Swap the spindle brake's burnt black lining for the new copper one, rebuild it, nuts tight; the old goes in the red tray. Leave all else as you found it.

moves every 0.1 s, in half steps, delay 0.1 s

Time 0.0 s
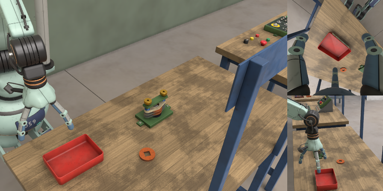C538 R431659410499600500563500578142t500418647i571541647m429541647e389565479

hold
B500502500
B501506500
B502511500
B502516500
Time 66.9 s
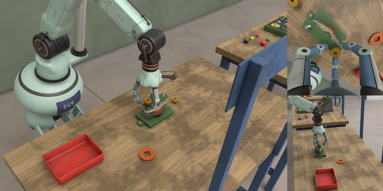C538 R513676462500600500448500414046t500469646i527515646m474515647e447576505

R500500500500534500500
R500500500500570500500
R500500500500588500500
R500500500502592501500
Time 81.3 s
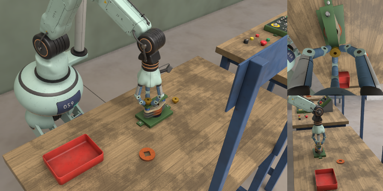C538 R513676462500600500516500401024t500480646i517510646m482510646e447576505

R500500500498390499500
R502498501500392500500
R500498500500390500500
R500500500500390500500
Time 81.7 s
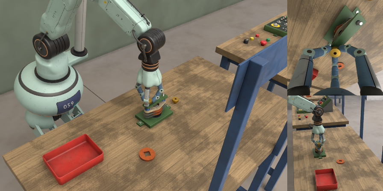C538 R513676462500600500583500444024t500480646i517510646m482509646e447576505

R500500500498390499500
R502500501498390499500
R502498501499392502500
R500500500499392502500
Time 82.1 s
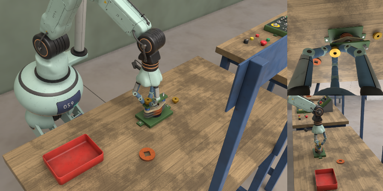C538 R513676462501600500597499524024t500480646i517510646m482509646e447576505

R500500500498390499500
R500498500498392499500
R500500500500390500500
R502500501500390500500t499510496i488491494m515495493
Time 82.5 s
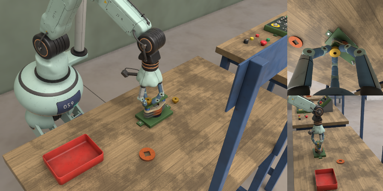C538 R513676462500600500549500587024t500480646i517510646m482509646e447576505

R500498500498392499500
R500498500498390499500t500507497i492494496m511496495
R500500500500392500500t500502499i497499499m503498499
R500500500500412500500t500499500i500501500m498500500
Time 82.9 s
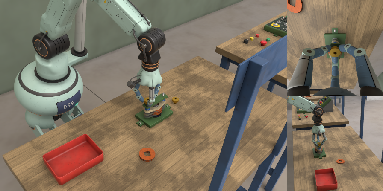C538 R513676462500600500469500595024t500480646i518509646m483510646e447576505

R500500500500490500500t500497500i502502500m496501500
R502500501500570500500t500497500
R502500501500604500500
R500500500500608500500i501501500
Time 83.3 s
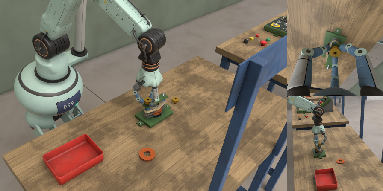C538 R513676462500600500459500591030t500477646i520511647m480510646e447576505

R498500499500608500500i501501500m499501500
R500500500502610501500t500499500
R500500500502610501500i501501500m499502500
R500500500500610500500
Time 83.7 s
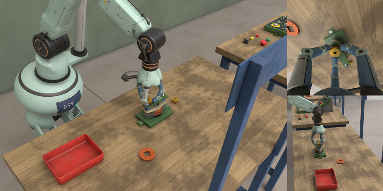C538 R513675462500600500539500592033t500476646i521512647m479511646e447576505

R500500500500608500500
R500500500503608500500
R500500500503608500500
R500500500500608500500
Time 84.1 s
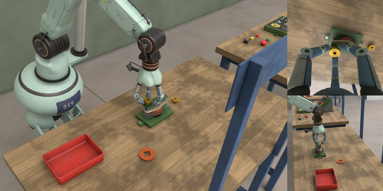C538 R513675462500600500594500534035t500475646i522513647m478513646e447576505

R500500500500610500500
R500500500502610501500
R500500500502608501500
R500500500500610500500
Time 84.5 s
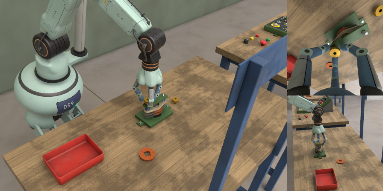C538 R513675462500600500589500454035t500475646i522513647m478513646e447576505

R500500500500610500500
R500500500500610500500
R500500500501608498500
R500500500501608498500
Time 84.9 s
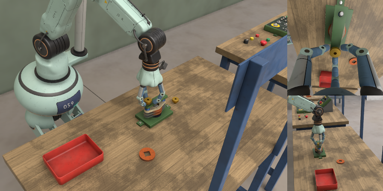C538 R513675462500600500526500404035t500475646i522513647m478513646e447576505

R500500500502608501500
R500500500502608501500
R500500500500610500500
R500500500500610500500t500504500i495497500m504498500
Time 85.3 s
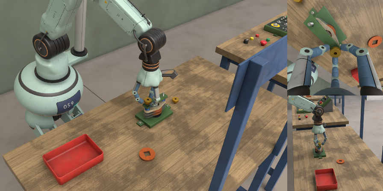C538 R513676462500600500447500415035t500475646i522513647m478513646e447576505

R500500500500608500500
R500500500500598500500m504498500
R499500502500558500500t500504500i499500499m504497500
R499500502500520500500t500504500m502499500
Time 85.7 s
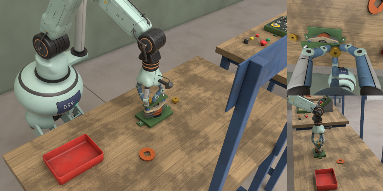C538 R513675462500600500402500478028t500479646i519511647m481511647e447576505

R500500500t500501500i495498498m502498499
R500500500500500500500t500504498i489494496m507496497
R500500500500490500500t500506497i487493495m509494495
R500500500500450500500t500507497i489493495
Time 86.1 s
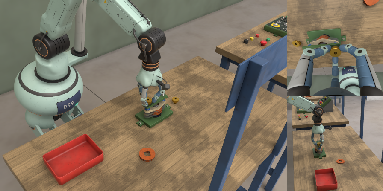C538 R513675462500600500401500487026t500479647i519510647m482511647e447576505

R500500500500410500500
R502500501500392500500m509496496
R502500501500392500500t500508497i489492495m511496495
R500500500498392499500t500508496i488491494m512495494
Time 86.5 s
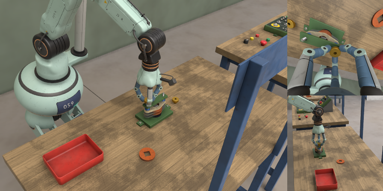C538 R513676462500600500424500435025t500480646i517511647m482510646e447576505

R500500500498390499500t500509496i486490493m514494493
R500500500500392500500i487490493
R502500501500392500500
R502498501500390500500t500509496
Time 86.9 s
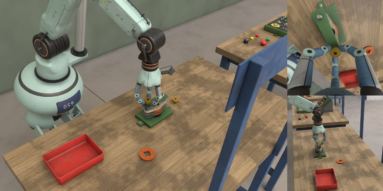C538 R513676462500600500494500400024t500480646i517510647m483510646e447576505

R502498501498390499500
R502500501498390499500
R500500500499392502500
R502500501499392502500
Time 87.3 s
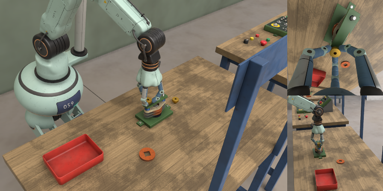C538 R513675462501600500570500429024t500480646i517510646m483510646e447576505

R502498501500390500500
R500498500500390500500
R500500500498392499500
R500500500498390499500
